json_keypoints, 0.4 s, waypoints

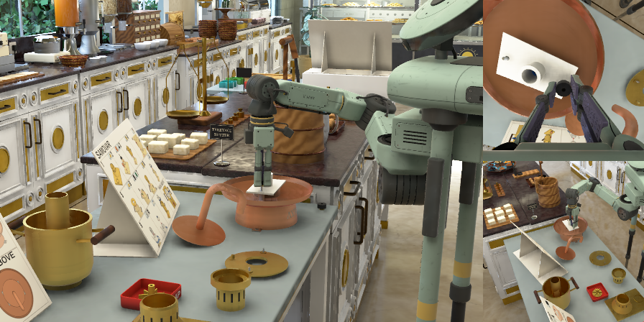R 625 -3 137, 0 0 -100, -65 76 0, 25. Base. Camera -338 1616 668, 52 -82 -25, -84 -54 0
{"arm": {"points": [624.4, -3.3, 256.7, 639.0, -20.4, 136.8, 610.2, 13.7, 136.7]}, "base": [0.0, 0.0, 0.000]}

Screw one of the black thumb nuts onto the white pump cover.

{"arm": {"points": [624.1, -3.2, 248.9, 631.0, -11.0, 129.0, 617.9, 4.5, 128.9]}, "base": [0.0, 0.1, 0.000]}
